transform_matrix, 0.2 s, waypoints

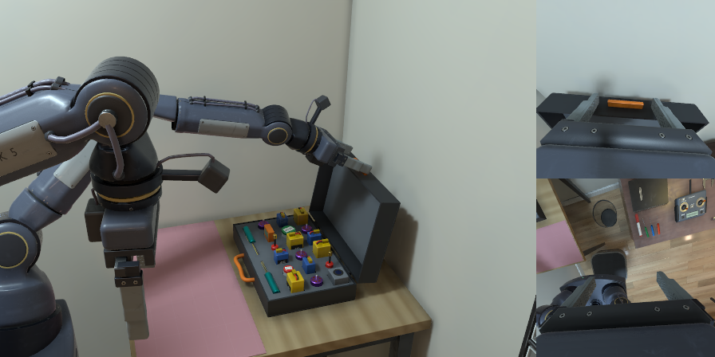R 366 -254 1255, 0 0 -100, 0 -100 0, 110. L 788 392 1078, 87 15 -47, 17 -99 0, 95. Base. Camera 444 -771 1669, 10 87 -47, 99 -12 0
right matrix: 1.000 0.000 -0.002 0.366 0.000 -1.000 0.001 -0.254 -0.002 -0.001 -1.000 1.255; gripper: 0.110
left matrix: 0.467 0.171 0.868 0.788 0.083 -0.985 0.150 0.392 0.880 0.003 -0.474 1.078; gripper: 0.095
base: 0.000 0.000 0.000

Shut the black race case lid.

right matrix: 1.000 0.000 -0.001 0.366 0.000 -1.000 0.001 -0.253 -0.001 -0.001 -1.000 1.255
left matrix: 0.460 0.171 0.871 0.794 0.085 -0.985 0.149 0.393 0.884 0.005 -0.468 1.067; gripper: 0.065
